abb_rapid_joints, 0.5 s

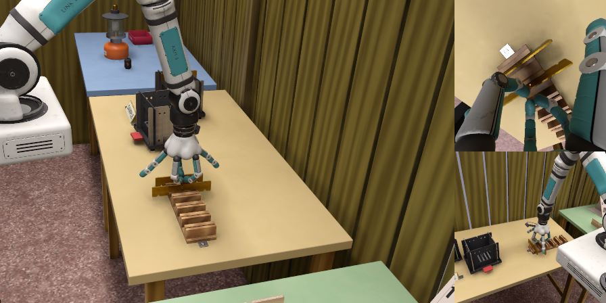R joints -3 42 121 1 17 101, 485 26 879, 0 0 -100, -15 -99 -1, 13, tips 0 -14 132, 113 -37 129, 9 12 133, -9 12 133, -108 -35 133. Torso joints 800. Base. Camera -4 -1126 1637, 42 78 -47, 89 -45 7
MoveAbsJ [-3.2,41.7,120.7,1.0,17.4,100.9], vmax, fine, tool0;
g_MoveTo 13.5;
Set_thumb [0.0,-14.5,132.1];
Set_index [112.5,-36.9,129.0];
Set_middle [8.8,11.9,133.1];
Set_ring [-8.8,12.0,132.9];
Set_little [-108.2,-34.9,133.5];
Set_torso [799.6];
Set_base [0.0,0.0,0.0];

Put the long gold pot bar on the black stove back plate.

MoveAbsJ [-3.4,43.2,119.9,0.5,16.9,100.9], vmax, fine, tool0;
g_MoveTo 13.7;
Set_thumb [0.0,-14.4,131.8];
Set_index [112.6,-36.9,128.9];
Set_middle [8.7,12.5,133.1];
Set_ring [-9.3,11.5,132.6];
Set_little [-112.0,-36.0,129.7];
Set_base [-0.1,0.2,0.0];
